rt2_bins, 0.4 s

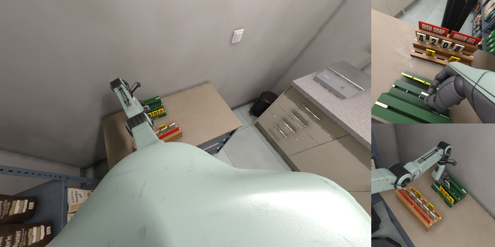R 727 100 121, 47 -25 -85, -88 -4 -47, 0, tips 24 37 150, 27 56 145, 7 43 87, -12 40 81. Camera 93 -20 889, 46 -15 -87, -31 -95 0

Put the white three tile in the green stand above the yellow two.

0 133 129 120 128 128 128 255 128 128 128 128 128 128 128 128 128 128 128 128
